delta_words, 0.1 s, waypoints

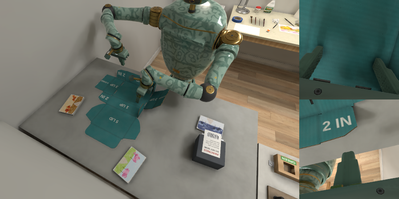R -180 621 770, 7 99 16, -89 -1 45, 0. L -50 690 547, -24 96 12, 45 0 90, 90. Base. Camera 707, 0 80 60, 100 0 0

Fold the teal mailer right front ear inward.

R left 2 down 2 tipaway 0 L down 12 tipaway 0 open 1 B500500501
